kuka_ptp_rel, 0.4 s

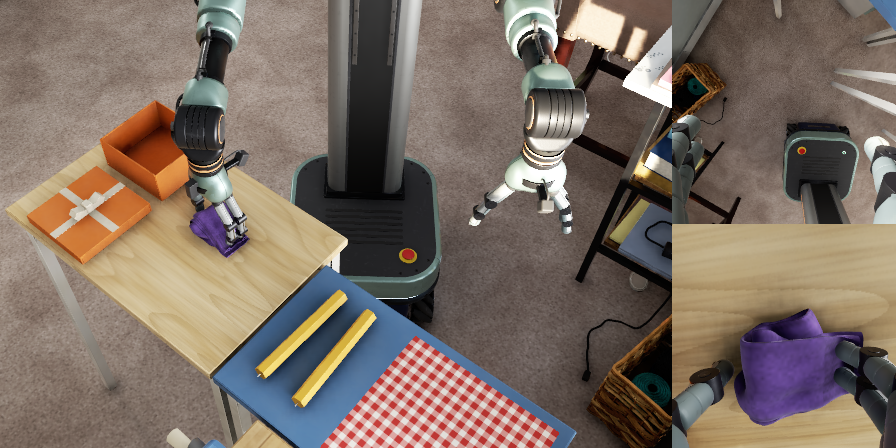R joints 12 6 66 6 -78 -50, 467 -289 21, 0 0 -100, 67 74 0, 81, tips 0 -50 146, 12 49 146, -12 48 146. L joints 23 0 72 0 -96 90, 544 238 142, 0 0 -100, 0 -100 0, 126, tips 0 75 145, 12 -74 147, -12 -74 147. Torso joints 860. Base. Camera 1325 -50 1078, -63 -1 -78, -3 100 1

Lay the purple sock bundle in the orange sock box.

R: GRIP(55.6)
R: SET_thumb({thumb_x 0.0, thumb_y 13.2, thumb_z 0.0})
R: SET_index({index_x 0.0, index_y -13.7, index_z -0.1})
R: SET_middle({middle_x 0.0, middle_y -14.0, middle_z 0.0})
L: PTP_REL {A1 0.03, A2 0.00, A3 -0.05, A4 0.00, A5 0.02, A6 0.00}
